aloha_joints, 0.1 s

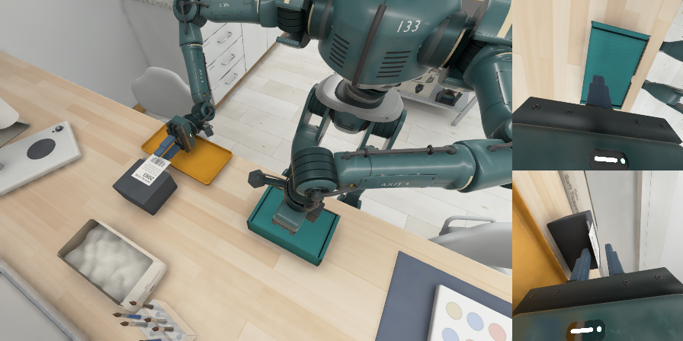R joints 84 77 -134 106 -63 -57 60, 510 -414 79, 100 1 1, -1 0 100, 28. L joints 94 13 -93 72 98 -83 -32, 524 0 132, 0 -13 -99, -100 2 0, 0. Torso joints 396. Base. Camera 730 66 646, -45 -31 -83, -50 86 -5
[1.639, 0.219, -1.623, 1.265, 1.715, -1.445, -0.552, 0.00, 1.474, 1.344, -2.341, 1.856, -1.105, -1.002, 1.043, 0.26, 0.396, 0.000, 0.000, 0.000]

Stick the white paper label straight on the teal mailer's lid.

[1.639, 0.219, -1.622, 1.265, 1.715, -1.445, -0.552, 0.00, 1.475, 1.347, -2.343, 1.856, -1.108, -1.002, 1.045, 0.00, 0.396, 0.000, 0.000, 0.000]
